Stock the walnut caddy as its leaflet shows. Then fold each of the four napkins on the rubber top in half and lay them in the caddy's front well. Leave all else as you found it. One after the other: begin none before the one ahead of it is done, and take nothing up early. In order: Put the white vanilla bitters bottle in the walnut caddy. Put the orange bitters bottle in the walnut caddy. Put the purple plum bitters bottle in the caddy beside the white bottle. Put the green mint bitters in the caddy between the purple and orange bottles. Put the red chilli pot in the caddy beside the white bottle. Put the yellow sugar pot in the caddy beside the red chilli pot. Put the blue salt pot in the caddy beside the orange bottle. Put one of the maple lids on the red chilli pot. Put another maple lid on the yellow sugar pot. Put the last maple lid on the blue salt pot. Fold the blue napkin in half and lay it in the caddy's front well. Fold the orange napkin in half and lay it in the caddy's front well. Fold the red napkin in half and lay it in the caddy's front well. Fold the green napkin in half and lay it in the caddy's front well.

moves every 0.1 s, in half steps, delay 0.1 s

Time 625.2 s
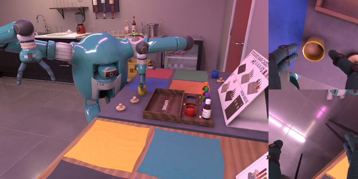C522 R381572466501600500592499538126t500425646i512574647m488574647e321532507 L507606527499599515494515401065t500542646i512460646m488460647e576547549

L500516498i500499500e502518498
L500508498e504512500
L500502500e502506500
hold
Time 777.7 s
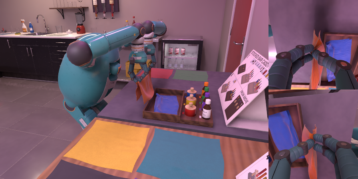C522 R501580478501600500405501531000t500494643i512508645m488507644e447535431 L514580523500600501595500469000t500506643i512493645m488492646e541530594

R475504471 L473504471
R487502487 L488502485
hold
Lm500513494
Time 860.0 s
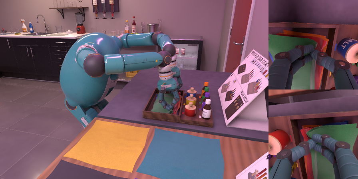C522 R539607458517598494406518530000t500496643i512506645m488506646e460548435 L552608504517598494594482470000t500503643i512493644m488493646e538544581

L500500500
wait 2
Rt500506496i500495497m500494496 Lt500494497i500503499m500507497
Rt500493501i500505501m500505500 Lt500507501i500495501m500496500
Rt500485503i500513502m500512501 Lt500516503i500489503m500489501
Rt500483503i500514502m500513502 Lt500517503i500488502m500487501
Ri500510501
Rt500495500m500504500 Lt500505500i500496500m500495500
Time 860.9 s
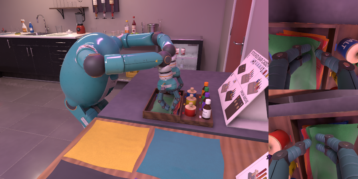C522 R539607458517598494406518530013t500485645i512515646m488515646e460548435 L552608504517598494594482470013t500515645i512485646m488486646e538544582

Rt500499500i500501500 Lt500501500i500499500
Rt500499500i500501500m500501500 Lt500501500i500499500m500499500
L500498500
R500496500 L500496500
R500492500 L500492500
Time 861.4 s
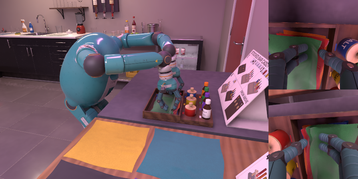C522 R539607458517598494406518530023t500479645i512519647m488519647e460548435 L552608504517598494594482470023t500521645i512481646m488480646e538544581

R500486500 L500486500
R498480500 L498480500
R496474502 L496474502
R494466501 L494468503
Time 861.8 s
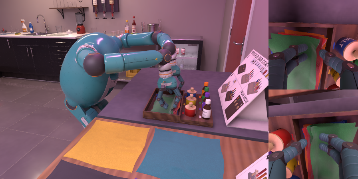C522 R539605458517598495406518530024t500479645i512520647m488519647e459547435 L552605504517598494594482470024t500521646i512480646m488480646e538542582

R492460501 L492462503
R490458503 L490458503
R487460505 L488458503
R487466505 L485464504
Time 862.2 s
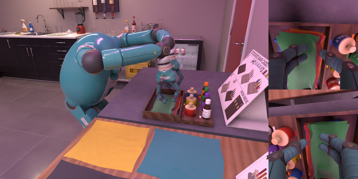C522 R538596458517598494406518530024t500479645i512520647m488519647e458544435 L550597504517598494594482469024t500521646i512480646m488480646e537538583

R487472505 L485472504
R492484501 L494484503
R498494500
hold
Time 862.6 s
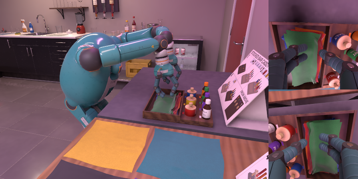C522 R535590459517598494406518530024t500479645i512520647m488519647e456542435 L548591505517598494594482470024t500521646i512480646m488480646e537534583

hold
R496498502t500496500i500504500m500505500 L495496506t500504500i500496500m500496500
R492492503t500488500i500513500m500513500 L490488515t500513500i500487500m500487500
R485486506t500480500i500521500m500521500e488488499 L487478525500500502500t500520500i500479500m500479500
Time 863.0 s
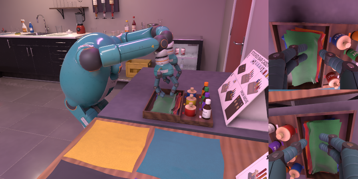C522 R535590459517598495406518530025t500478645i512520647m488520647e456542435 L548591505517598495594482470025t500522646i512480646m488480646e537534584

R481482508500500502500t500475500i500526500m500526500e486484498 L482472532502500504500t500526500i500474500m500474500
R479480506502500504500t500472500i500528500m500528500 L480470538502500504500t500527500i500472500m500472500
R477480506502500504500t500470500i500527500m500528500 L480470540502500504500t500528500i500473500m500473500
R477480508t500474500i500524500m500528499 L481472542501500506500t500525500i500476500m500476500
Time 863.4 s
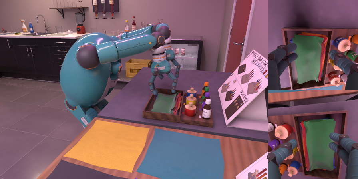C522 R531587461516599495406516530077t500452646i512546647m488546647e454539435 L544585512515599495594484470077t500548646i512454647m488454647e539530590

R477478508500500502500t500485500 L481472542501500506500t500516500i500485500
R475480507502500504500t500493500i500511499 L483478544502500504500i500489499m500488499
R475482507t500495499 L485484547502500502500t500506499
R475484507t500497499 L486486551502500504500t500503499
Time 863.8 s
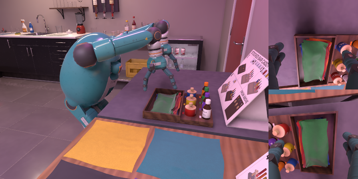C522 R526582462514599496406514530126t500428646i512571647m488574646e451537435 L540579521512599495594487469125t500572646i512430647m488429647e541527599

R477486510500500504500i500501500 L490490553502500504500
R475486509 L492494553
R475488509502500504500 L490496553502500502500e505492549
R473490509 L490496555502500504500e502490551
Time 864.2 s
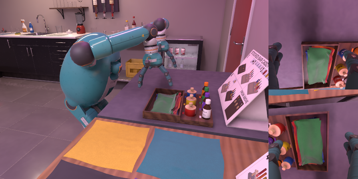C522 R521579464512599496405512530126t500425645i512574647m488574646e448536434 L538577533510599496595489469126t500575645i512426646m488425646e544526609

R473490511502500504500 L490496555502500504500
R473492511 L492498555
R471494511502500504500 L492498555502500502500
R471496511 L490496553504500504500
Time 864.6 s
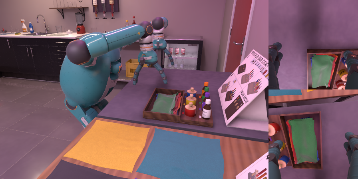C522 R515577467509599497405510531126t500425645i512574647m488574646e445534434 L536576545508600497595491469126t500575645i512426646m488425646e544524621

R471496511502500504500 L490496553
R471496511 L492496555502500502500
R471496511502500504500 L492496555502500502500
R471494511 L492496555502500504500
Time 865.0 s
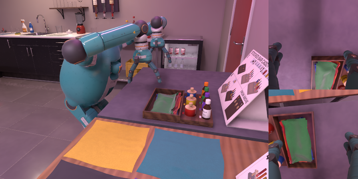C522 R508576469507600498405508531126t500425645i512574647m488574646e441533434 L534575557506600498595493469126t500575645i512426646m488425646e544524632

R471496511500500504500 L490496555
R471496511500500504500 L490496555
R471496511502500504500 L492496555502500502500
R471494511 L492496555502500504500
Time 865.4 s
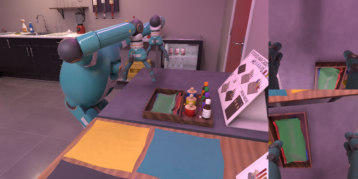C522 R502575472505600498405505531126t500425645i512574647m488574646e438532434 L533575569505600498595495469126t500575645i512426646m488425646e542525644

R471496511502500502500 L490496553502500504500
R471496511502500504500 L490498553
R471496511 L492498555502500502500
R473496511502500504500 L492496553502500504500
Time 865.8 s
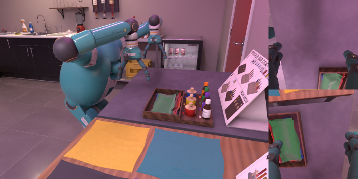C522 R496574474503600499405503531126t500425645i512574647m488574646e434531434 L531574581502600499595497469126t500575645i512426646m488425646e537526655

R475496511 L493496549e469496547
R479496508 L494498538
R485498504500500502500 L495498526
L496498514502500502500
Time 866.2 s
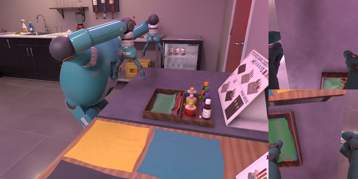C522 R491573477501600500405501531126t500425645i512574647m488574646e430531434 L530573590501600499595499469126t500575645i512426646m488425646e531525666

R498500500
hold
R500500500
hold
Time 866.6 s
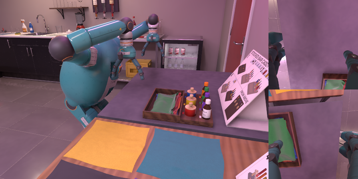C522 R489573477500600500405500531126t500425645i512574647m488574646e430530434 L529573593500600500595500469126t500575645i512426646m488425646e530526667

hold
hold
hold
hold
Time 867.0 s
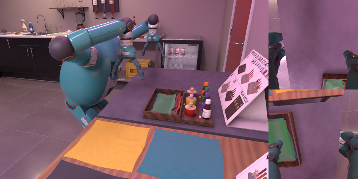C522 R489573477500600500405500531126t500425645i512574647m488574646e430530434 L529573593500600500595500469126t500575645i512426646m488425646e530526667

hold
hold
hold
hold
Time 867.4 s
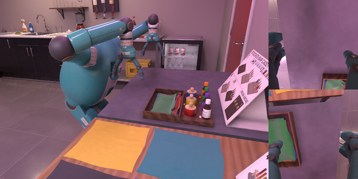C522 R489573477500600500405500531126t500425645i512574647m488574646e430530434 L529573593500600500595500469126t500575645i512426646m488425646e530526667

done
